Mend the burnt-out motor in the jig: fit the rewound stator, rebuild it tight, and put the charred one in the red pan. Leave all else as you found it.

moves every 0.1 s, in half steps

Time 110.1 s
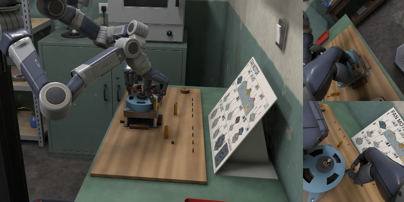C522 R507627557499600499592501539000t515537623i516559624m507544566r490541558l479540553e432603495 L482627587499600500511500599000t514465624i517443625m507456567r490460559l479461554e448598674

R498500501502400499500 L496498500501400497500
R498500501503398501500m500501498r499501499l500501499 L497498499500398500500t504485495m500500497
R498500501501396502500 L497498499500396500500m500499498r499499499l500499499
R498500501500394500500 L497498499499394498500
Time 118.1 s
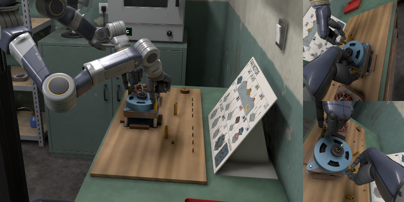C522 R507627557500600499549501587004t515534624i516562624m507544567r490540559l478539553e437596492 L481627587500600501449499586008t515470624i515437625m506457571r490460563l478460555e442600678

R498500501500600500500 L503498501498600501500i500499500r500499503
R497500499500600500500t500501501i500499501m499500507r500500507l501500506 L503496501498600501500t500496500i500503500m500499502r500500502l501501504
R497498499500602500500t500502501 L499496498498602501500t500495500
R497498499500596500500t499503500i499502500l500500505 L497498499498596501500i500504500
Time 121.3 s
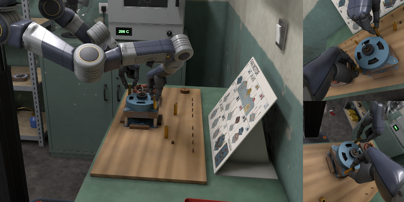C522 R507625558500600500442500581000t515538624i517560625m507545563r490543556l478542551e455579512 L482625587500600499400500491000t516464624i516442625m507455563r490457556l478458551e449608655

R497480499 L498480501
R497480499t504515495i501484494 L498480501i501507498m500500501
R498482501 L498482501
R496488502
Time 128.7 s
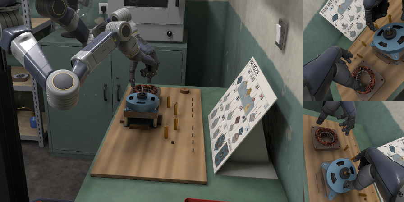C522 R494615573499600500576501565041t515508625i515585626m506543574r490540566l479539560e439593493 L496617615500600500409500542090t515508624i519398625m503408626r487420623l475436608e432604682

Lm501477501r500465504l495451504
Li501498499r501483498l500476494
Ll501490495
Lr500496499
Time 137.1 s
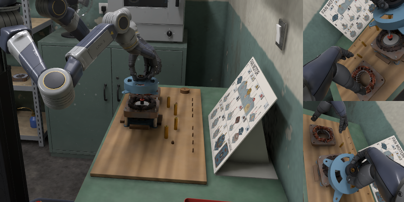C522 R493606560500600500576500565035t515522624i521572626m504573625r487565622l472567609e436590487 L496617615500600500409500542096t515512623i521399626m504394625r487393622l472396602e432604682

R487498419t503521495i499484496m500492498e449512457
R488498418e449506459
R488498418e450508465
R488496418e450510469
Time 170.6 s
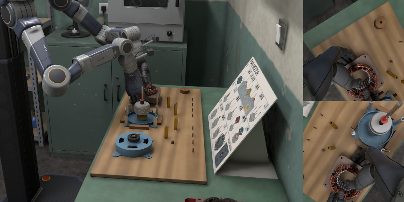C522 R497641611533566567506570428062t515511624i521586625m504590625r488586621l473584610e419607550 L500641634519566427479430432062t515489624i521413625m504411625r488413621l473415609e444606716

R498502536i500496500m500491500 Li500505501m500509500
Ri500494500m500488499r500494501 L491502469m500511500r499507501
Ri500492500m500486499r500493501 Li500508501m500513500
Ri500491501m500484499r500492501 Li500510500m500515499r500509501
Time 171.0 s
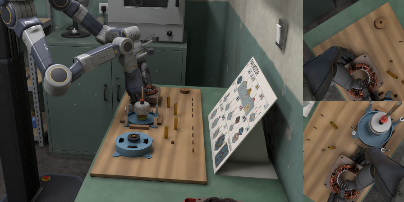C522 R497641611533567566506568427063t515511624i521587625m504590625r488587621l473584610e421607550 L500641633519567428479431430063t515489624i521412625m504410625r487412621l473415609e445605715

Ri500491501m500483499r500491501 Li499511500m500516499r500510500
R497502534i500490501m500482499r500491501 L490502467i499511500m500517499r500511500
R498502540i500490500m500481498r500490500 L490502461i499511500m501517499
R498502545i500489500m500480498 L490500456i500512500m501518498r500511500
R498502546m500479497r500489500 L489500455i500513500m501519498r500512500
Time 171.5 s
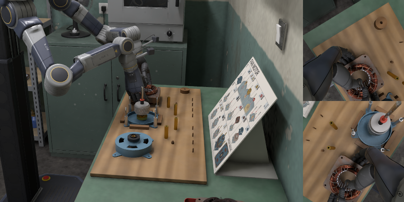C522 R498641611533568565505567426062t515511624i521586625m504589626r488587622l473584610e421607551 L500641633519568429480432429061t515489624i521414625m504412625r488413621l473415609e446605714

R499502548i500488500m500477497 L488500453m501520498
Ri500487499m500476496r500488500 L488500453i500514500m501522498r500513500
R497498549m500475496r500487500 L488496453i499515500r500514500
R497492549i500486499m500474495r500486500 L488490453i499516500m500524497r500515500
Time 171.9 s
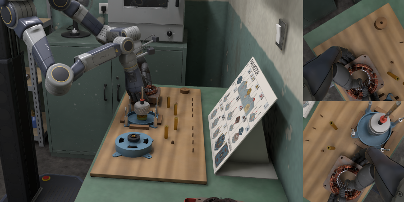C522 R498641611533569564504567426062t515511624i521586625m504589626r488587622l473584610e422607551 L500641633519569430480433428061t515489624i521414625m504411625r488413621l473415609e446605714

R497484549i499485500m500472495 L488482453m500525497
R497478549m500471494r500485499 L486476454i500518499m501527496r500517499
R493466549i500483499m500469493r500483499 L485466454i500520499m501529495r500519499
R491454550i500481499m500467492r500482498 L481454456m501530494
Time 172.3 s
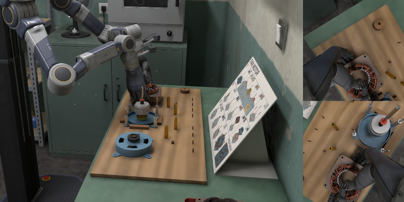C522 R498638611533569564504567426063t515511624i521587625m503591626r487588622l473584610e423606551 L501639633519569430480433428063t515489624i521413626m504410626r487412622l473415609e447604714

R491446550i500480499m501466491r501481498 L481444456i500521498m501531493r501521498
R493440549i500480499m501464491r501480498 L483440455i500522498m501532493r501521498
R495438548i500480498m501464490r501480498 L485438454i500522498m501533492r501522497
R495438550i500479498r501479497 L485436454i499522498m501533492
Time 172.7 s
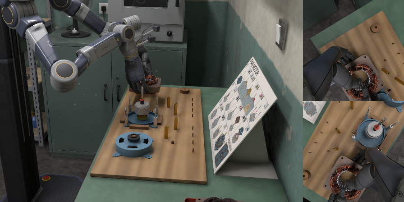C522 R498628611533569564504567425061t515511624i520585625m503589626r487586622l473584610e426602550 L500628633519569430480433428060t515489624i521415625m504412626r487414622l473415609e450600713

R495438550m501465489 L485434454m501533491r501521497
R494436551i501480498m501465489r501479497 L485434456i499521497r501521497
R493436549i501480498 L483436455i500521497
R493436549i500480498r502480497 L483436455
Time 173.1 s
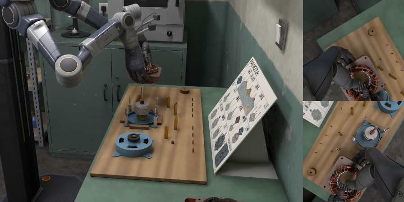C522 R498617611533569564504567425060t515511624i521583625m503587625r487584621l473584610e431597550 L501618634519569430481433428057t515489624i521418625m503416625r488417621l473415609e454596712

R495436548i500480498r502480497 L485436456m501530491
R495438548r501480497 L485438456i499518498
R495446548r501480497 L485444456r500517498
R495456548 L485454456
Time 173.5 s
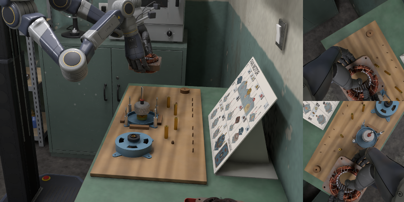C522 R498605610533569564504567426058t515511624i521582625m504586625r487583621l473584610e435592551 L500605634519569430481433429056t515489624i521419625m503417625r487419621l473415609e458590710

R495468548r501480498 L485470456i500517498m502529491r500516498
hold
L485490456i499516498
L485490456r501515499
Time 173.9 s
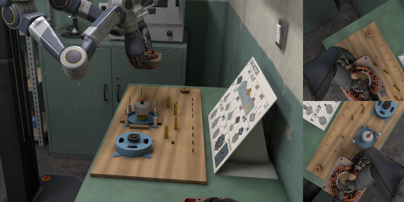C522 R498602610533569564504567426057t515511624i521581625m504585625r487583622l473584610e436591551 L500602634519569430481433429056t515489624i522420625m504417625r487419621l473415609e459589710

hold
Ri500483498r502481497 Li499515498
Li499515499
Lr500515499 B500499500
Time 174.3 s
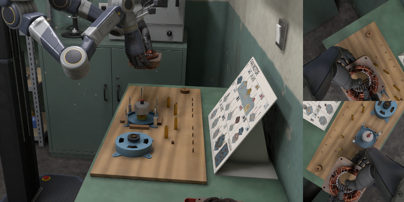C522 R498602610533569564504567426057t515511624i521581625m504585625r488583622l473584610e436591551 L500602634519569430481433429056t515489624i521419625m504416625r488418622l473415609e459589710

Li499514499 B500498500
Lm501530490 B501497500
R496492545i499484499m501468490 Lr500515498 B501496500
Li499514499 B501496501
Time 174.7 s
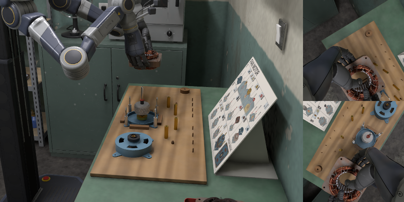C522 R498602609533569564504567426057t515511624i521581625m504585625r488583622l473584610e436591549 L500602633519569430481432429056t515489624i521419625m505416625r488418622l473415609e459589709

Lr499514498 B501496501
Ri499484499 B501495500
Li499513499m500530490 B501494500
Ri499485498r500482497 B501494500
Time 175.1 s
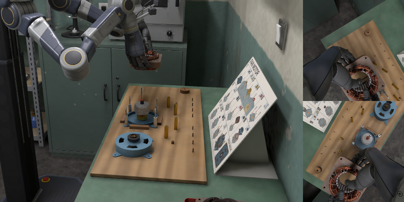C522 R498602607533569564504567426057t515511624i521581626m505585625r488583622l473584610e436591547 L501602631519569430481432429056t515489624i521419625m504416625r487418621l473415609e459589706

Li499513499r500513499 B501494500
B501493501
Ri499486499 B502493501
B502492501
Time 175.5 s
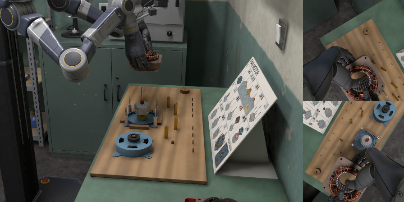C522 R498602604533569564504567426057t515511624i521581625m504585625r488583622l473584610e437591544 L501602628519569430481433429056t515489624i520419625m503416625r487418621l473415609e459589704

Li500512499r501513499 B501492500
Ri499486499 B501491500
Lr501512499 B502491501
Rr500482497 B502491501
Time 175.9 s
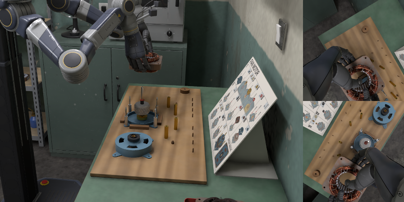C522 R499602600533569565505567426058t515511624i521581625m504585625r488583622l473584610e437591541 L501602624519569430481433429057t515489624i521418625m503416625r487418621l473415609e459589700

Ri499487499 Lm502531489 B502491501
B502490501
Ri500487499 B502490501
B502490500
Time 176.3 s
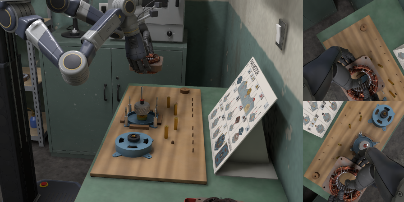C522 R499602596533569565505567426058t515511624i521582625m504585625r488583622l473584610e438591537 L502602620520569430481432429057t515489624i521418625m504416625r488417621l473415609e459589696

Li499511499r500512499 B502490500
Li499511500 B502489501
Ri499488499 B502489501
Rr500483497 B502489501
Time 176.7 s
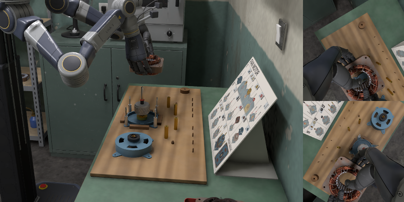C522 R500602592533569565505567426058t515511624i521582625m504585625r488583622l473584610e438591532 L502602616520569430481432429057t515489624i521417625m504415625r488417621l473415609e459589691

B502490501
B502490501
Ri500488499 B502490500
Lr499513499 B502489500
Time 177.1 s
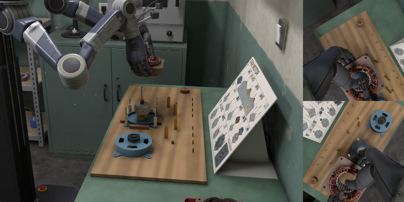C522 R500602587533569565505567426058t515511624i521582625m504585625r487583622l473584610e439591527 L502602611520569430481432429057t515489624i521418626m504415625r488417621l473415609e460589687

B502489501
B502490501
Ri500489499 B502491501
B502491500
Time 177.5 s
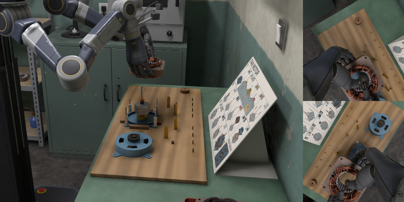C522 R501602583532569565505567426058t515511624i521582625m504586625r487583622l473584610e440591523 L503602607520569430482432429057t515489624i521418626m504415625r487417621l473415609e460589682

B502490500
B502491501
Rr501483497 Li498512499 B502491501
B502492501
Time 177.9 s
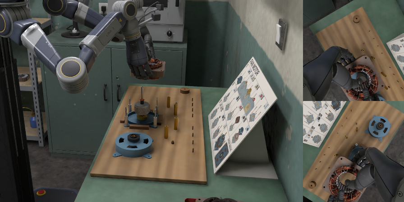C522 R501602579532569565505567426058t515511624i521582625m504586625r488583622l473584610e440591519 L503602603520569430482432429057t515489624i521418625m504415625r487417621l473415609e460589678

Ri499489499 B501492501
Li499512499 B501493500
B501493500
Ri499490500 B502494500
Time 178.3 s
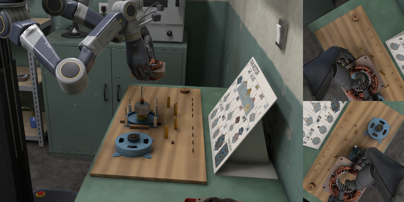C522 R501602576532569565505567426058t515511624i521582625m504586625r488583622l473584610e440591516 L503602600520569430482432429057t515489624i521418625m504415625r487417621l473415609e460589675

B502494501
Rr500483497 Lr500513499 B501494501
B501495500
B501496500
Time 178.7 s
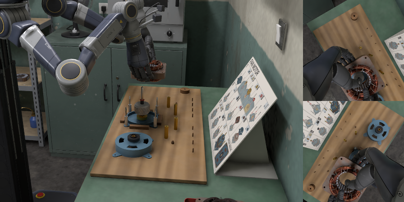C522 R502602574532569565506567426058t515511624i521582625m504586625r487583622l473584610e441591513 L504602597520569430482432428057t515489624i521418625m504415625r487417621l473415609e461589673

B500496500
B500497500
Li500512499 B501498500
Li500512500r501513499 B501498500
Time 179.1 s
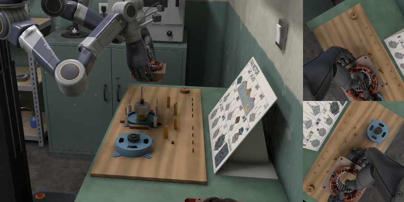C522 R502602573532569565506567426058t515511624i521582625m504586625r487583622l473584610e441591512 L504602596520569430482432429057t515489624i521418625m504415625r487417621l473415609e461589671

hold
hold
Ri500490499 B501495501
B503483502
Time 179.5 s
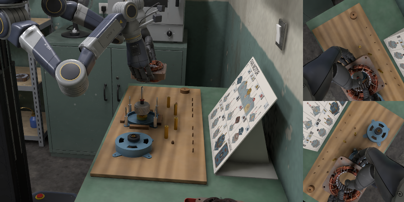C522 R502602572532569565506567426058t515511624i521582625m504586625r487583621l473584610e441591511 L504602596520568430482432429057t515489624i521418626m504415625r488417621l473415609e461589670

B506470502
Ri500490500 Lr499513500 B507462502
Rr501483497 B507464502
B505476501
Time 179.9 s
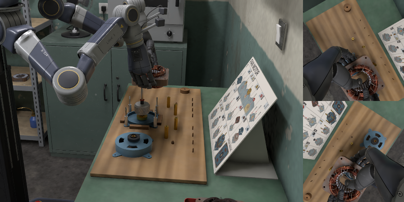C522 R504602554532568566506568427058t515511624i521582625m504586625r488583621l473584610e443591496 L506602578521569431482433428057t515489624i521418626m504415625r488417622l473415609e462589656

Lr500514499
Li498512499
hold
hold
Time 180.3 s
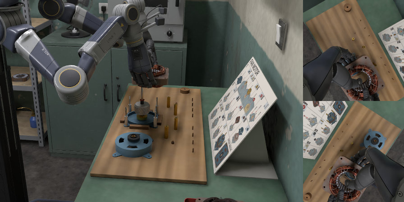C522 R503602558531569565507567426059t515511624i521583625m504586625r488584621l473584610e444591495 L505602582521568430483432429057t515489624i521418625m504415625r488417622l473415609e462589655

Rm500467490r500481497
hold
Ri499489500 Lr499513499
hold
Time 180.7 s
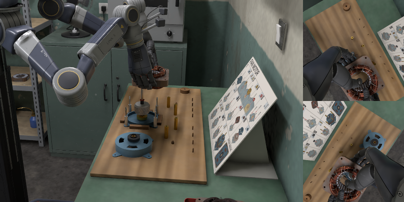C522 R504602555532569565506567426059t515511624i521583625m504586625r487584621l473584610e443591494 L506602579521569430482433428057t515489624i521418625m504416625r487417622l473415609e462589654

Ri499489499
hold
Ri500489499 Li500511499
hold
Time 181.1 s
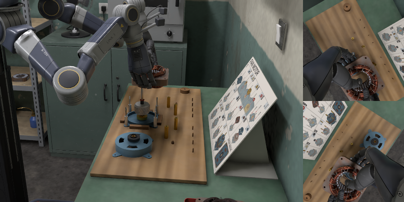C522 R504602556532569565506567426058t515511624i520582625m503586625r487583621l473584610e444591495 L505602580521569430482432428057t515489624i521418625m504415625r487417622l473415609e462589654

Rr502481497
R490490548 L484492457i499511500m501531490r500513499
R482490554514494498500 L476492465485506500500
R470492561r501480497 L464494472
